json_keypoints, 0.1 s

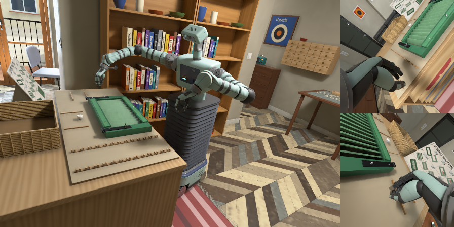R 586 -444 111, 0 0 -100, 96 27 0, 4, tips 13 31 105, 20 49 106, 5 47 105. L 539 325 191, 0 0 -100, -91 42 0, 12, tips 12 -27 104, 20 -51 105, 6 -52 105. Base. Camera 1319 934 600, -69 -60 -40, -70 71 13
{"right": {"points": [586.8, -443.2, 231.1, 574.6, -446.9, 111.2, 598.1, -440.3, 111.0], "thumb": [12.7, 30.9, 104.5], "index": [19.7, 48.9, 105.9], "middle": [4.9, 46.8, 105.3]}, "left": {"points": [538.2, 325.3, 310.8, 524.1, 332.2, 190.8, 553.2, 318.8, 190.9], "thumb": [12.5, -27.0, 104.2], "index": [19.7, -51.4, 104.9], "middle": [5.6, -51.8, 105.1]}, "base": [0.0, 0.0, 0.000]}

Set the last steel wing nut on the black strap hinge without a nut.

{"right": {"points": [592.0, -419.0, 231.2, 583.2, -423.4, 111.2, 600.7, -413.8, 111.3], "thumb": [13.5, 41.9, 100.8], "index": [18.3, 41.7, 103.6], "middle": [5.0, 41.6, 103.2]}, "left": {"points": [538.1, 325.4, 310.7, 524.2, 332.2, 190.7, 553.0, 319.0, 190.7], "thumb": [12.6, -27.3, 104.2], "index": [19.8, -51.5, 104.9], "middle": [5.5, -51.8, 105.2]}, "base": [0.0, -0.2, 0.000]}
